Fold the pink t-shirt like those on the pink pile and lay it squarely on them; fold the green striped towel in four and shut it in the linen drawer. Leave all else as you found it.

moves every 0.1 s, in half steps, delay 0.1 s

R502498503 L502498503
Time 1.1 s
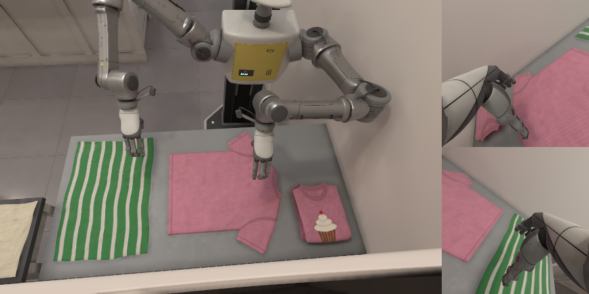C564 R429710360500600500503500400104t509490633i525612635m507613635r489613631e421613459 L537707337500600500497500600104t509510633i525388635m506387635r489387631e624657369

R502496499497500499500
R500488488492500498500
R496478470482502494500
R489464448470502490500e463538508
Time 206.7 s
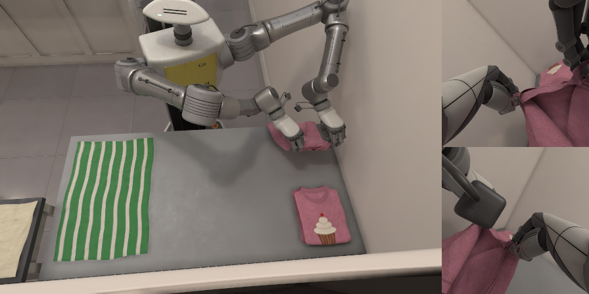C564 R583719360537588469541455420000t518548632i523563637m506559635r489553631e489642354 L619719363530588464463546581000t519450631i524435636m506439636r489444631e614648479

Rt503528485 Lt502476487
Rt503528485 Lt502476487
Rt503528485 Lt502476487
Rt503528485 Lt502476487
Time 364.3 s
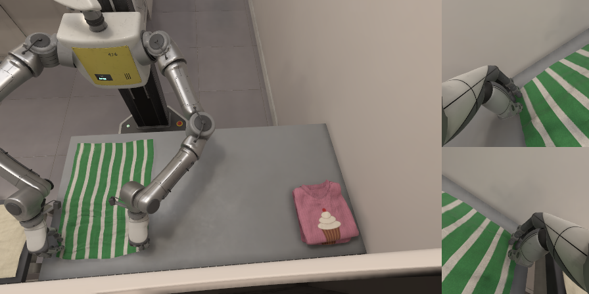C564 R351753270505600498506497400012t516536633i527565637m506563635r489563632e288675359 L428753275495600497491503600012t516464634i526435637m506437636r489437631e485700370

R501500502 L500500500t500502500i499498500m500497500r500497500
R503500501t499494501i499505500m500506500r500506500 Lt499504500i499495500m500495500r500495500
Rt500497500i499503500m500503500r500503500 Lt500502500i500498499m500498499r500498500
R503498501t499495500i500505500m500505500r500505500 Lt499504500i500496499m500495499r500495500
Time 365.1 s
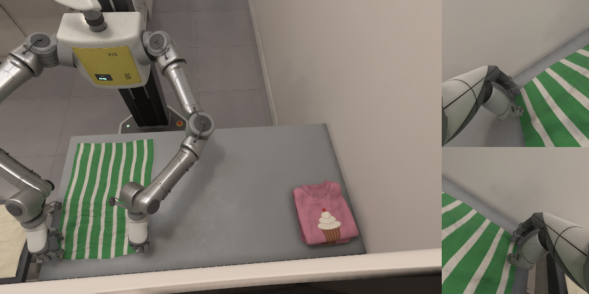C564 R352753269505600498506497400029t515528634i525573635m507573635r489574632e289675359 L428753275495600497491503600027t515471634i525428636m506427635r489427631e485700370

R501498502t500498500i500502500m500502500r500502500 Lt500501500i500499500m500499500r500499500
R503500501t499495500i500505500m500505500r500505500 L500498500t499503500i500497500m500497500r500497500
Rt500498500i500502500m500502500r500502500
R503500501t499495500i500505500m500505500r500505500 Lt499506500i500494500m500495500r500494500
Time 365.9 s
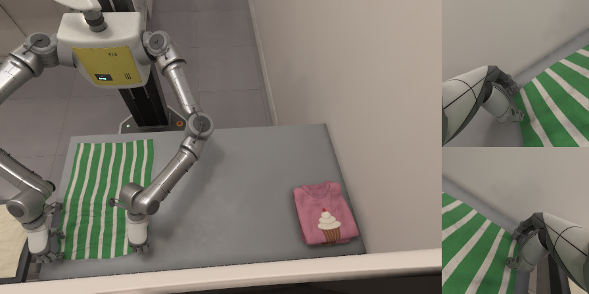C564 R352754269505600498506497400046t514520634i525582635m507582635r489583632e290676358 L428754274495600497491503600044t514479634i525419635m506419635r489419632e484701369

Rt499493500i500507500m500507500r500507500 Lt499507500i500493500m500493500r500493500
Rt499492500i500507500m500507500r500508500 Lt499509500i500491500m500492500r500491500
Rt499495500m500505500 Lm500494500
hold
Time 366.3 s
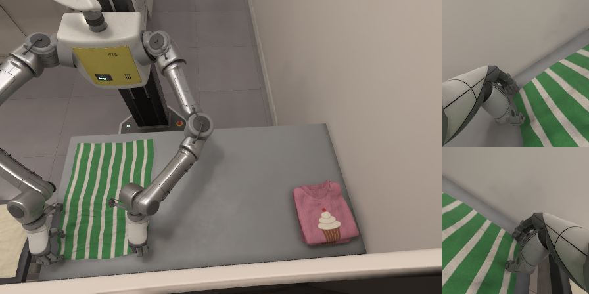C564 R353754268505600498506497400061t512512634i525590635m507590635r489590632e290676358 L427754274495600497491503600059t512486634i525411635m506411635r489411632e484701369

hold
R500500504 L499502503r500499500
R500504504 L500504504t500501500i500499500m500499500
R500506504 L500506507r500499500
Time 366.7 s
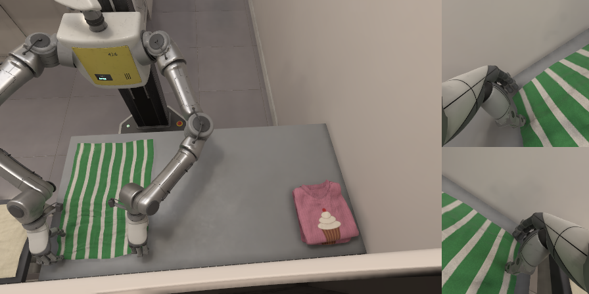C564 R353755268505600498506497400065t512510634i525591635m507592635r489592632e290676358 L427754274495600497491503600065t512490634i525409635m506408635r489408632e484701369

R500508504 L501506509t500501500i500498500m500498500r500499500
R500508504 L501508509t500501500r500499500
R500510504 L501508509t500502500r500498500
R500510504 L500508507m500499500
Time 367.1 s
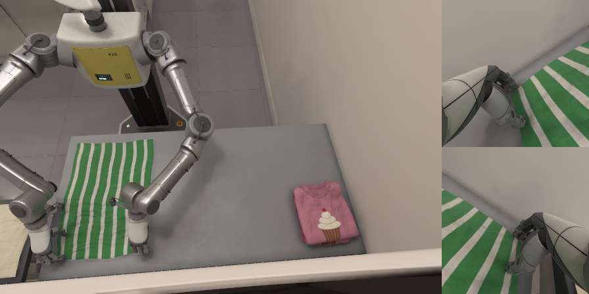C564 R353757269505600498506497400065t512510634i525591635m507592635r489592632e290678358 L427756276495600497491503600068t512491634i525407635m506407635r489406632e484702370

R499510505 L501506506i499499500
R499508505 L501506506
R500506504 L501504506i500499500
hold
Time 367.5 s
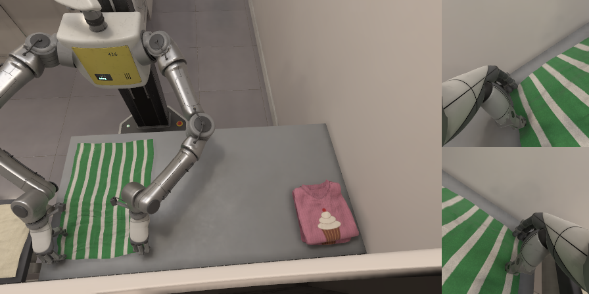C564 R353758269506600498506497400064t512511634i525591635m507592635r489592632e290679358 L428758276495600497491503600070t512492634i525406635m506406635r489405632e485703370

L499500503
hold
Rt500499500
Rt500501500i500499500m500498500r500499500 Lt500499500i500502500m500501500r500502500
Rr500498500 Lt500497500r500504500
Rt500502500i500498500 Lt500491500i500505500m500503500r500506500
Ri500499500r500496500 Lt500498500i500502500r500502500
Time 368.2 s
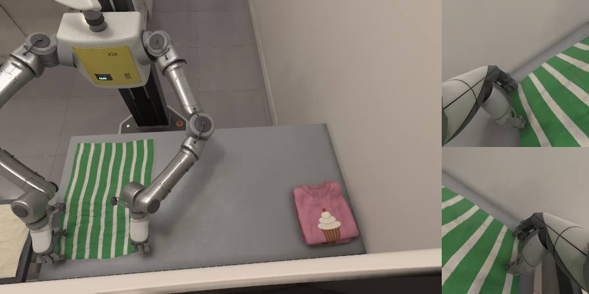C564 R353758269505600498506498400063t512511634i525590635m507591635r489592632e290679358 L427758277495600497491503600069t512492634i525407635m506406635r489407631e485703370

Rt501510500i499495500m500497500r500494500 Lt500496500i500503500r500502500
Rt501518498i499491499m500495499 Lt500501500i500499500r500499500
Rt502527496i499486499m500492499r500496500 Lt500499500i500502500m500502500r500501500
Rt501522496i499487498m500491499r500495500 Lt500498500m500501500r500503500
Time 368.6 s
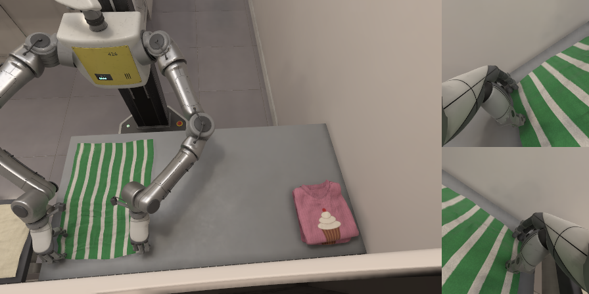C564 R353758269505600498506498400052t513518633i524585635m507588635r489586632e290679358 L427758277495600497491503600062t512488634i525410635m506409635r489410632e485703370

Rt500509499i500493499m500493500r500493500 Lt500491499i500506500m500502500r500505500
Rt498499501i500497500m500494500r500491500 Lt501485498i499508499m500504499
Rt498495502i501500501m500496501r500492500 Lt501488499r500504500
Rt498495502i500501501 Lt499508500i500496500m501500500r500496500
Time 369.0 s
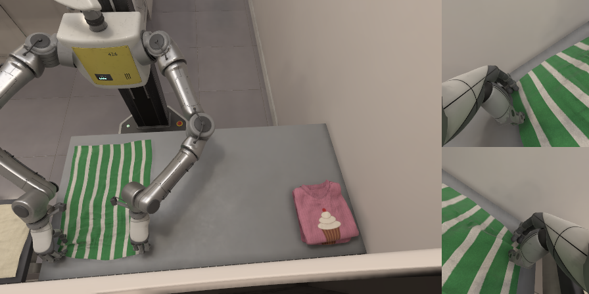C564 R353759269505600497506497400024t516536631i524573634m507579634r489578632e290679358 L427758277495600497491503600050t514480633i525416635m506411635r489414632e485703370

Rt498495502r500497500 Lt498509501i501496501m500501501r500498500
Rt498494502i500503501m500501501r500501500 Lt498509501i501496501m500500501
Rt498489502i501507501m500505501r500507500
Rt498486501i501509501m500507501r500511500 Lt500503500
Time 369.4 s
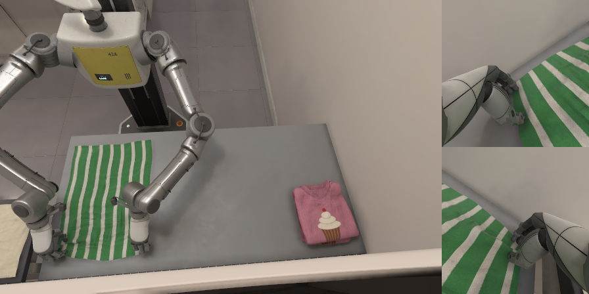C564 R353758269505600497506497400027t516532633i524574635m507577635r489573632e290679358 L427758277495600497491503600055t513484634i525413636m506413635r489413632e485703370

Rt498486500
Rt498487500m500505500
Rt498489500
hold
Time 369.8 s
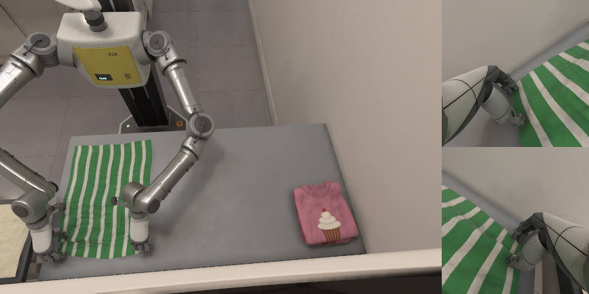C564 R353758269506600498506497400046t514521633i525583636m507582635r489584632e290679358 L427758277495600497491503600057t513486634i525413636m506413635r489413632e485703370

Rt500498501i500498500m500499501r500498499 Lt500499500i500502500m500502500r500502500
Rt500504500i500497499m500499500r500496499 Lt500496500m500501500r500504500
Rt501511500i499494499m500498500r500494500 Lt501488499i499506499m500503499r500506500
Rt501516498i499492498m500496499 Lt501481498i499510499m500505499
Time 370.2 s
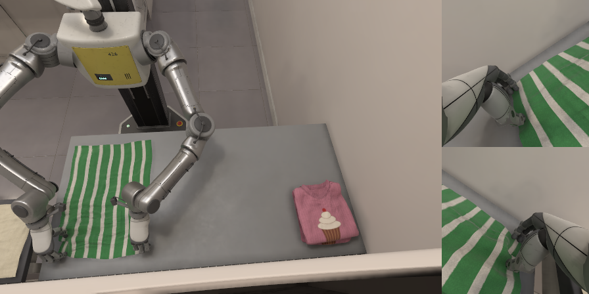C564 R353758269505600498506498400049t513517634i525581636m507584635r489582631e290679358 L427758277495600497491503600055t513486634i525414636m506414635r489415632e485703370

Rt501518497i499491499m500495499 Lt501481497i499511498m500507499r500504500
Rt501515497i500491499m500494499r500497500 Lt499505501i500498501m500501501r500498500
Rt500506499i500496500r500496500 Lt498512502i501494501
Rt499498501i500499500m500497501r500495500
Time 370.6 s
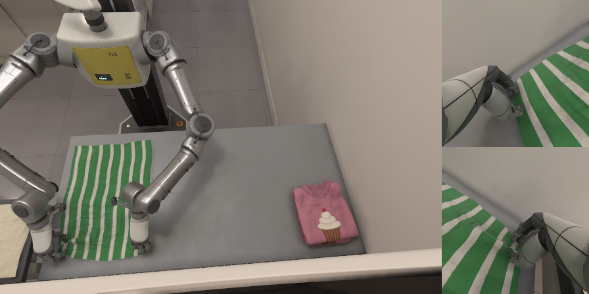C564 R353759269505600498506497400023t516536631i524571634m507579634r489577632e290679358 L427758277495600497491503600031t516469632i524424635m506420635r489419632e485703370

Rt498495502i500501501r500495500 Lt499507501
Rt498494502i500502501 Lt499505500
R501498502500500500500i500501501m500499501r500497500
Rt499498501i500499500m500498501
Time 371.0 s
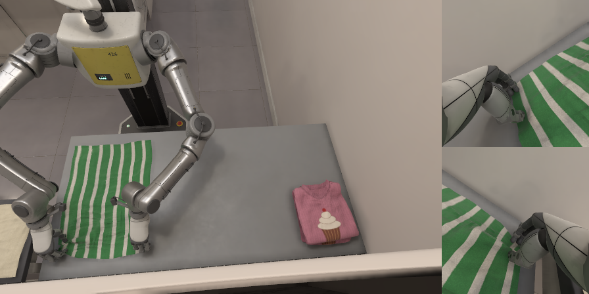C564 R353759269505600497506497400023t516534632i524571635m507576634r489571631e290679358 L427758277495600497491503600047t513481634i525418636m506418636r489417632e485703370

Rr500498500
R499500503r500498500 L499498503t500501500
Rt500501500i500499500m500499500
hold
Rt500499500r500499500 L501498502t500502500i500498500m500498500r500498500
R498504504i500501500r500501500 L500496500t500503500i500497500m500496500r500497500
R499506505t499497501i501502500r500504500 L501494497t500502500i500498500m500498500r500498500
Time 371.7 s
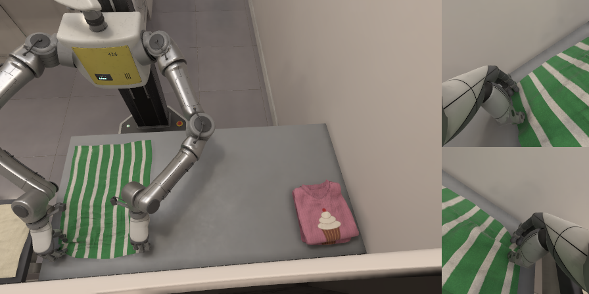C564 R353758269505600497506497400022t516533633i524569635m507573635r489568631e290679358 L427758277495600497491503600050t513483634i525417636m506417636r489416632e485703370

R499506505t499496501i501503500r500505500 L500494496t499504500i500496500m500496500r500496500
Rr500504500 L500496496t500501500i500498500m500499500r500498500
Rt499494501m500499500 L500498496t500503500i500495500m500496500r500496500
Rt499493501 L500500496m500496500r500496500
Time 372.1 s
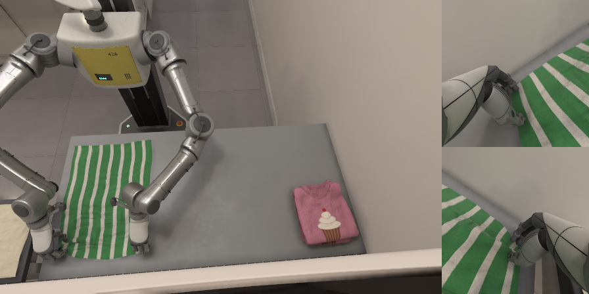C564 R353758269506600497506497400023t516533633i525572635m507573635r489572631e290679358 L427758276495600497491503600057t512487634i525413636m506413636r489412632e484702370

L499504498t500502500r500497500
Rt499493502m500500501 L498506501
Rt499493502 L499508503t500501500
Rt499493502 L499508503
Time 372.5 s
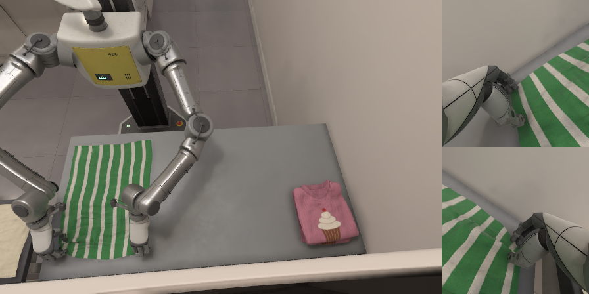C564 R353758269506600497506497400025t515531633i525572635m507573635r489573632e290679358 L428758275495600497491503600062t512488634i525410636m507409636r488409632e484703370

Rt499493501m499500500
hold
Lt500498500i500501500m500501500r500503500
Lt500493500i499503500m500502500r500506500
Lt501490500i499505500m500503500
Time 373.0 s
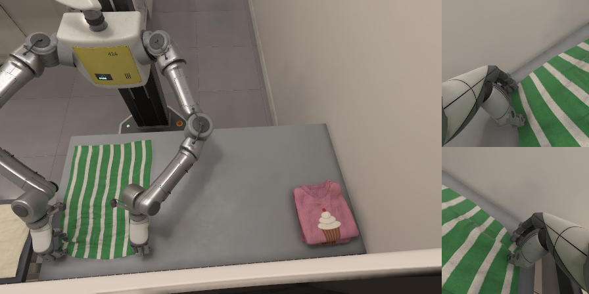C564 R353758269506600497506497400028t515529634i525572635m506573635r489573632e290679358 L427758275495600497491502600062t512488634i525410636m507409636r488409632e483703370

Rm501500500 Lt501490500r500504500
Lt501487499i500507499m500505499r500503500
Lt500491499m500505499r500504500
Lt500493499m500505499r500505500
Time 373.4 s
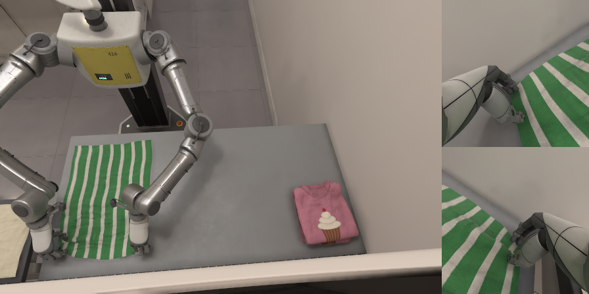C564 R353758269506600498506497400028t515528634i525572635m507573635r489573632e290679358 L427758275495600497491502600049t514479634i524416635m506413635r489416632e483703370

Lt500498500i500502500m500504500r500505500
Rt499495501 Lt499499500m500502500
Lt499502501i500499501r500499500
Lt499504501m500499501
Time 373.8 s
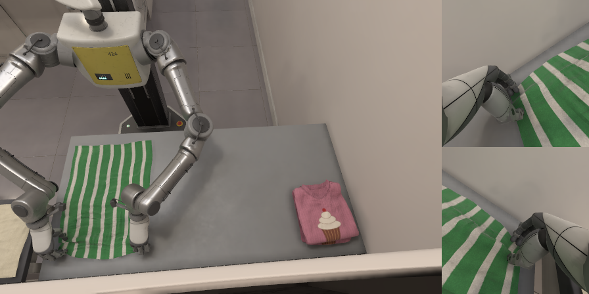C564 R353758269506600498506497400028t515528634i525572635m507572635r489573632e290679358 L427758275495600497491503600039t514475633i524420635m506418635r489422632e483703370

Lt500499500i500501500m500501500r500501500
Lt500494499i500506499m500503500r500504500
Lt501488498i500508499m500504499
Lt501480496i499511498m500506499r500503500
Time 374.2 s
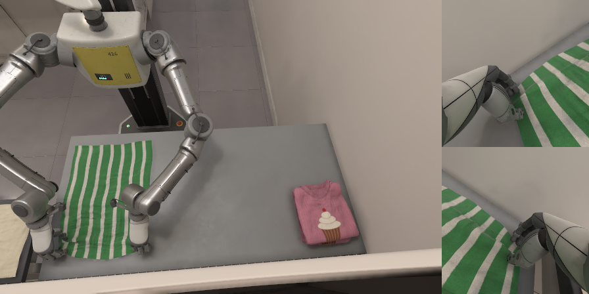C564 R353758269506600498506497400028t515528634i525572635m507573635r489573632e290679358 L427758275495600497491503600035t515473633i524423635m506420635r489423632e483703370

Lt501482496i499510498m500506499r500503500
Lt500491498m500505500r500504500
Rt499496501 Lt498501501i500502501m500504501r500505500
Lt498506502i501498501m500502501r500505500
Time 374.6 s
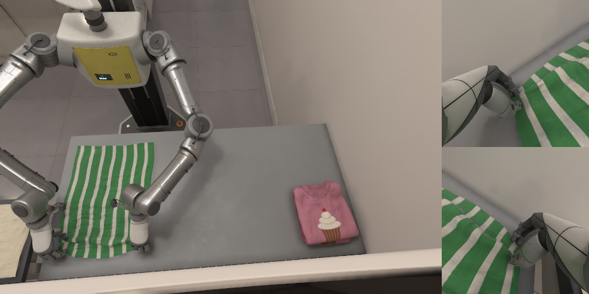C564 R353758269506600498506497400028t515528634i525572635m507572635r489573632e290679358 L427759275495600496491503600009t518455630i523434633m506427634r489427632e483703370

Lt498507502r500502500
Lt498509502i501496501m500499501r500498500
Lt498511502i501494501m500497501r500495500
Lt498511502i500494501r500495500
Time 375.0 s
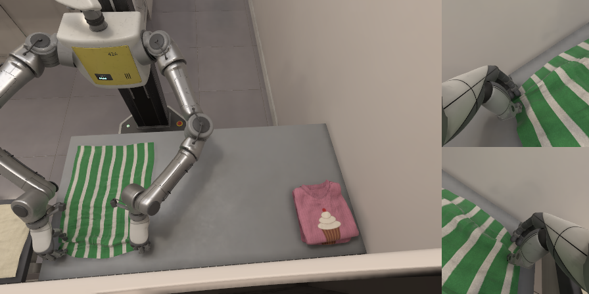C564 R353758269506600498506497400028t515528634i525572635m507573635r489573632e290679358 L427759275495600496491503600018t516463632i525430634m506428634r489429632e484703370

Lt498511502i500495501m500497501
Lt498510502m500498501
Lt498509502i500500501
Lt499508502i500501500m500499501
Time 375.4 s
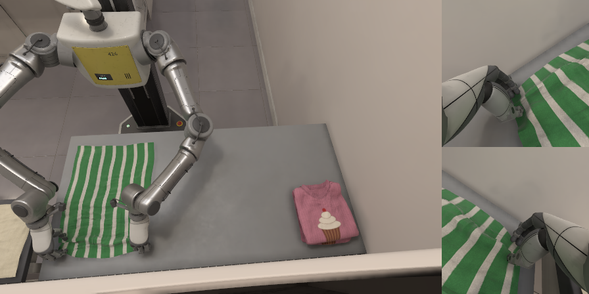C564 R353758269506600498506497400028t515528634i525572635m507573635r489573632e290679358 L427758275495600496491503600030t515471633i525425636m506425635r489425632e484703370

hold
Lt499507501
Lt499506501m500501500
Rt500498501i500501501m500499500r500499500 Lt499504501i500501500m500502500r500502500
Rt500501500r500498500 Lt500498500i500502500r500504500
Rt501507498i499498499m500498499r500495500 Lt501492498i500504499m500503499r500507500
Rt501512497i499494498m500496499r500495500 Lt501488497i500506498m500504498
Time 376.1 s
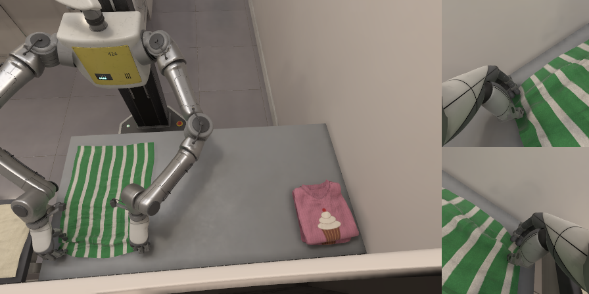C564 R353758269506600498506497400027t515529635i525573636m507572635r489572631e290679358 L427758275495600497491503600031t515473635i525427635m506426636r489427632e483703370

Rt501511498r500496500 Lt501490498i500505499m500503499
Rt501513497i499493499m500496499 Lt500489497i499506499m500503499
Rt500512496i499493498m500496499r500499500 Lt500490497i499506499m500503500r500501500
Rt500508497i500495499r500498500 Lt500493498m500503500r500502500
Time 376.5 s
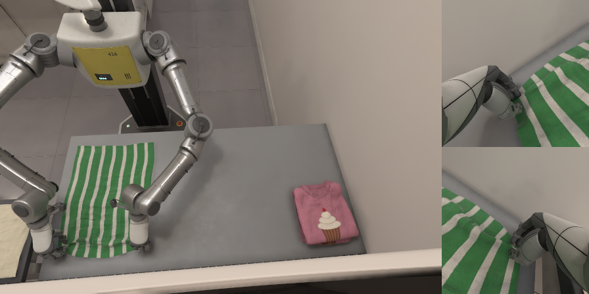C564 R353759269505600497506497400010t517541632i524567634m507568634r489567632e290680358 L427759275495600497491503600013t517461632i524433634m506430634r489432632e483703370

Rt499502499i500498500m500498500 Lt499499500i500501500r500503500
Rt499499501i500500501m500499501r500498500 Lt498502501
Rt499499501 L501504502501500502500t499501501r500502500
Rt499500501i500499500m500498501r500498500 Lt499500500m500502500
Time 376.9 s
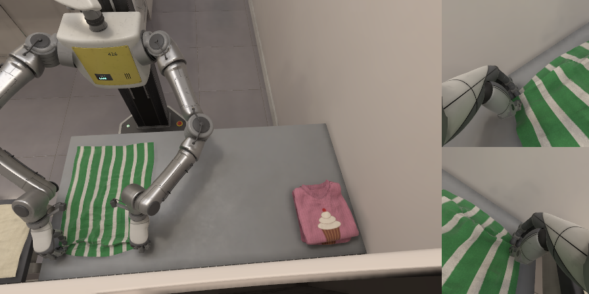C564 R353759269505600497507497400004t518545631i524564634m507566634r489565632e290680358 L427759275495600496491503600007t518458631i524436634m506432634r489435632e484703370

Rt499504499i500496499m500497500 Lt500492498i500504499m500503500r500501500
Rt500505499m500496500r500498500 Lt500490497i500506499m500504500
Rt500510496i500493498m499495499r500498500 Lt501481492i499511496m500507498r500501500
Rt500511496 Lt501482492i499511496m500507498r500502500
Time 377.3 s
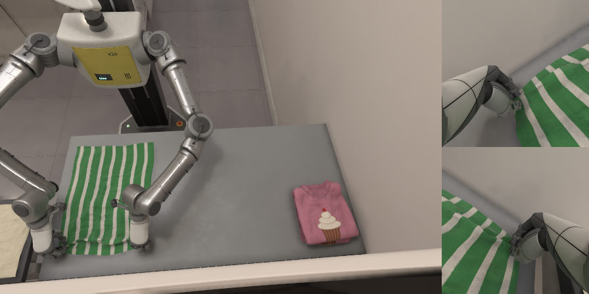C564 R353759269505600497506497400003t518545632i524563634m507565634r489563632e290680358 L427759275495600496491503600003t518455631i524438633m506434634r489436632e484703370

Rt501516493i499490497m499493498 Lt501481491i498512495m500507498r500503500
Rt501517493r500499500 Lt501481491i498513495
Rt502523489i498485494m500491497 Lt502479490i498515494m499506498r500502500
Rt502524488r500498500 Lt502478490i498516494m499506498r500502500
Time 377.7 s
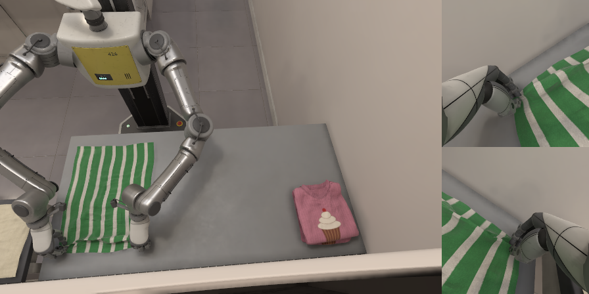C564 R353759269505600497507497400000t518546631i525563634m506563634r489561632e290680358 L427759275495600497491503600000t518453630i524438634m507439633r489439632e484703370

Rt502525487i497483493m500491496 Lt502478490m500507498
Rt502525487 Lt502478489i497517494r500502500
Rt502525487r500499500 Lt502477488i497518493m500507497
Rt502525487m500491496 Lt502477488m499507497r500502500
Rt502525487 Lt502476488i497519493m499507497
Rt502525487r500499500 Lt502476488
Rt502525488 Lt502475488i497519492m500508497
Rt502525488 Lt503474487i497519492r500501500
Rt502525487m499490496 Lt503474487r500502500
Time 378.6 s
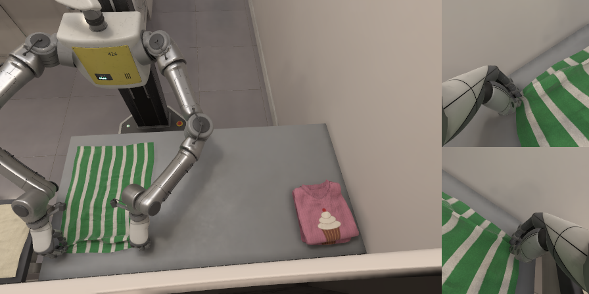C564 R353759269506600497506497400000t518547631i525563635m507562634r489558632e290680358 L427759275494600496491503600000t518453632i524439635m506441634r489443632e484703370

Rt503525487i497481492 Lt503474486i498520491m500508496
Rt503525487 Lt503474486
R498502501t503525487 L502500503t503474487
R499496503t503525487 L502494503t503475487i492516493
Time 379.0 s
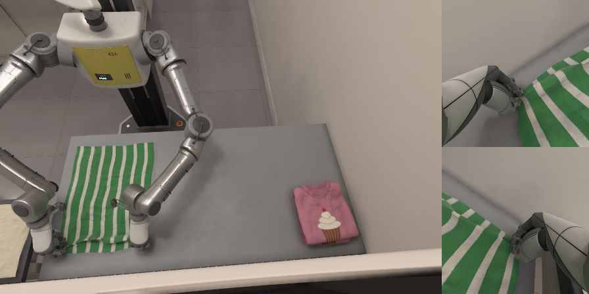C564 R353758269506600497507497400000t518547632i524563635m507562635r489558632e290680358 L427759275495600496491503600000t519451631i530442634m506441634r489445632e484703370

R499488503t503525487 L500486504t502475487m500509496
R499480505t503526487r500499500 L500478504t502476487
R499474505t503525487 L500474507t502476487i496520491
R500472507t503525487 L500472507t502476487
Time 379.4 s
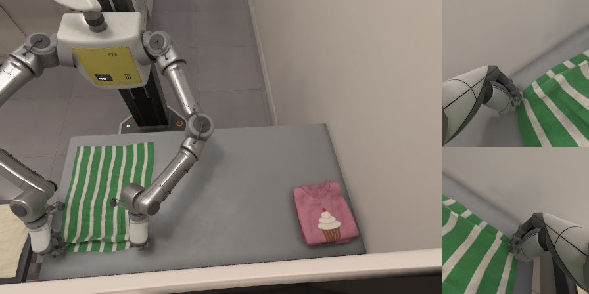C564 R352756270505600497506497400000t518548631i523563635m507562635r489557632e289678359 L427756275495600497491503600000t519450631i524439635m507441634r489445632e484702370

R501472509498500501500t503525487m499490495 L501472509497500499500t502476487
R500472512496500500500t503525487 L501472509t502476487
R498472513495500499500t503525487 L500472512495500499500t502476487
R499472514493500500500t503525487 L498472515493500500500t502476487
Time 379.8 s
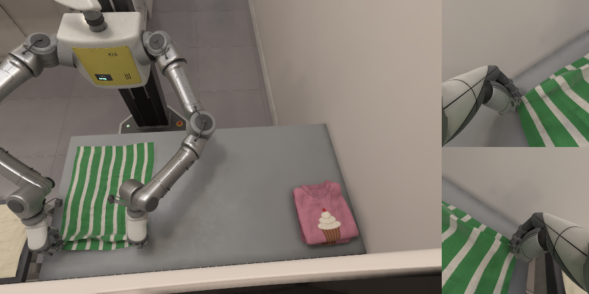C564 R352751271505600495506495400000t518548631i523563635m506561635r489557632e287675360 L427751276495600495491504599000t519450631i524439635m507441634r489445632e486699370

R500474516490500499500t503525487 L499474517490500499500t502476487
R499478514490500499500t503525487 L500478516490500499500t502476487
R499484514493500500500t503525487e493494504 L499480514490500499500t502476487
R498486513493500500500t503525487 L500484512493500500500t502476487
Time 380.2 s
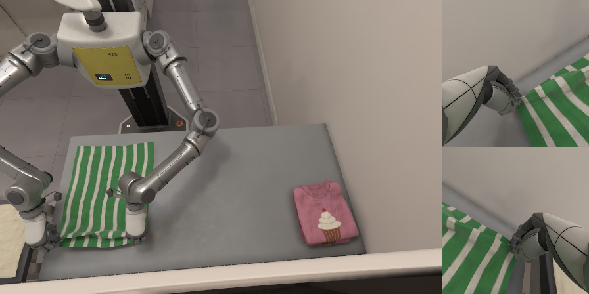C564 R352746273506599489506489401000t518548631i523563635m506561635r489557632e283674362 L427746279496599488491511599000t519450631i524439635m507441634r489445632e490697372

R499488510t503525487 L499490510496500500500t502476487
Rt503525487 Lt502476487
Rt503525487 Lt502476487
R501498502t503525487 L501498502t502476487
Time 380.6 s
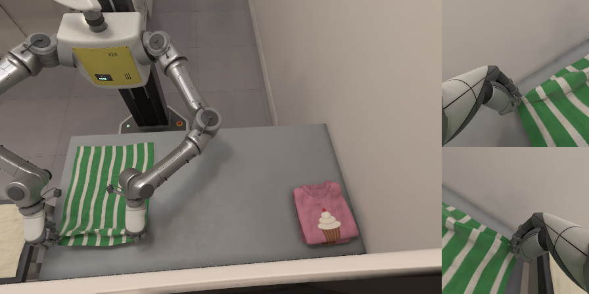C564 R352744274506599487506486401000t518548631i523563635m506561635r489557632e281673363 L427744280496599486491514599000t519450631i524439635m507441634r489445632e492697373

Rt503525487 Lt502476487
Rt503525487 Lt502476487
Rt503525487 Lt502476487
R500496504t503525487 L500494504t502476487
R499488510t503525487 L499488510t502476487
R498482515497500499500t503525487 L499482514497500499500t502476487
R497478518t503525487 L500478519t502476487
